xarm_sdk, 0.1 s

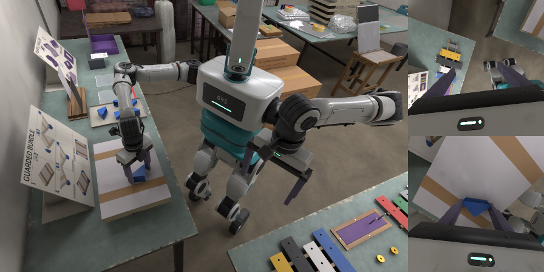R 502 -113 134, 0 -1 -100, -100 -7 0, 77. L 376 324 369, 0 0 -100, 0 -100 0, 128. Base. Camera 787 395 904, -57 -42 -70, -64 76 7
right.set_servo_cartesian([502.0, -113.1, 134.3, 180.0, -0.3, -85.8])
right.set_gripper_position(509)
left.set_servo_cartesian([376.4, 324.4, 369.1, 180.0, 0.0, 0.0])
left.set_gripper_position(850)
base.move(0.0, 0.0, 0.0)

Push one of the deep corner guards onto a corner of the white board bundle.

right.set_servo_cartesian([501.4, -107.3, 145.3, 180.0, -0.3, -85.3])
right.set_gripper_position(442)
